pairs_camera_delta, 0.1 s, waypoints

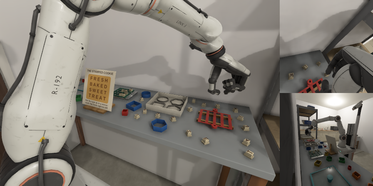R 362 9 620, 2 92 39, 99 -7 10, 7, tips 24 46 155, 25 88 157, 9 61 105, -14 57 93, -30 56 85. Base. Camera 1189, -2 -92 -39

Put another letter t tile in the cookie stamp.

position x=+0 y=+0 z=+0 rotation rx=+0.0 ry=+0.0 rz=-0.1 grip=-1 thumb thumb_x=+0 thumb_y=+0 thumb_z=+0 index index_x=+0 index_y=+0 index_z=+0 middle middle_x=+1 middle_y=+0 middle_z=-1 ring ring_x=+0 ring_y=+0 ring_z=+0 little little_x=+0 little_y=+0 little_z=+0 | base forward=+2 left=-10 turn_left=+0.5
